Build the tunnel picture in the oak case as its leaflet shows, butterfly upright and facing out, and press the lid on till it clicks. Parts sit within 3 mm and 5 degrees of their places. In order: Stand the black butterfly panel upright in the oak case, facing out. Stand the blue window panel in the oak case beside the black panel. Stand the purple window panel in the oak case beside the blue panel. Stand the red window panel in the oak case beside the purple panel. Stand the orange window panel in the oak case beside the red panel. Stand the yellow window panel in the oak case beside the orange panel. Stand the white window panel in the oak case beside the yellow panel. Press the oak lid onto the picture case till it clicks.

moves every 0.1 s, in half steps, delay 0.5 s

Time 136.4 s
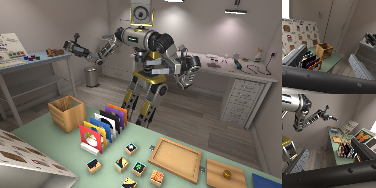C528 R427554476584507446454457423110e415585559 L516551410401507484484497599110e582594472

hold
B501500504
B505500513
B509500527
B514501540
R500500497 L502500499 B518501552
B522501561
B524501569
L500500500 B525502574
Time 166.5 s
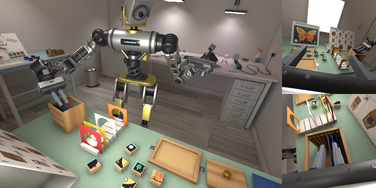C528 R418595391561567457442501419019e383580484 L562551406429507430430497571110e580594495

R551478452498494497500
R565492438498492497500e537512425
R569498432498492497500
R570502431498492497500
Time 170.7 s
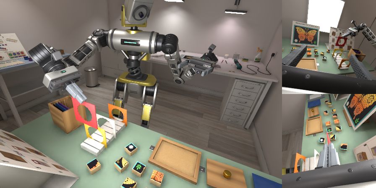C528 R456565356570562464454500411002e405565438 L562551406429507430430497571110e580594495

R427508578502506503500
R430506573501506502500
R444510558501506502500
R464516539
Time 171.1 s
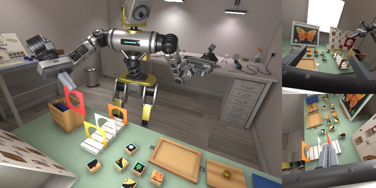C528 R441563372566564460448500415002e393570451 L562551406429507430430497571110e580594495

R484518518
hold
hold
hold
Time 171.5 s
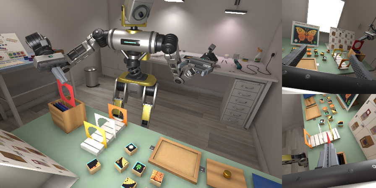C528 R424565390561566456442499418002e381572472 L562551406429507430430497571110e580594495

R498502501
R500506500
R500510500500502500500e506508501
R502512499
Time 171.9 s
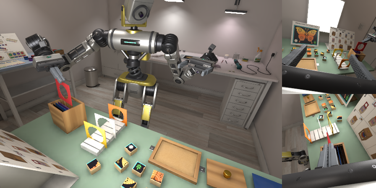C528 R420567393561566456442499419002e380572476 L562551406429507430430497571110e580594495

R503510498
R503510498
R502512499
R500512500
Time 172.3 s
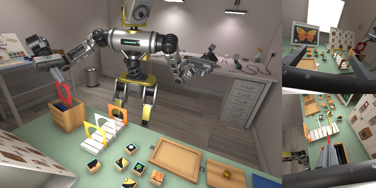C528 R420568393561566456442500419002e380573476 L562551406429507430430497571110e580594495

R498512501
R497510502499500498500
R495510504
R497508502499500498500
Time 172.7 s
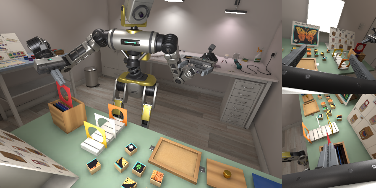C528 R421570393561566456441500419002e381574476 L562551406429507430430497571110e580594495

hold
hold
R497510502500500497500
R495520504498500494500
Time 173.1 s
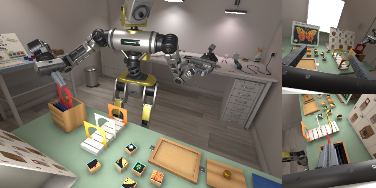C528 R420573393561565455441500419002e381575478 L562551406429507430430497571110e580594495

R495532504496500495500
R498540501
R500552500
R500560500500500500500
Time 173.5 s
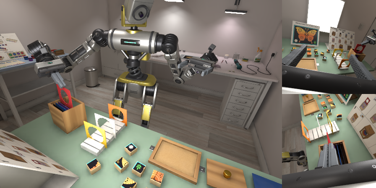C528 R420573393562565455441500419002e381576479 L562551406429507430430497571110e580594495

R498558501
R498548501
R498538501
R500530500e512514506
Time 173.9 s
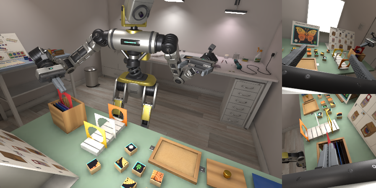C528 R419581394564562454441500419002e383579483 L562551406429507430430497571110e580594495

R498518501
hold
R498500501
hold
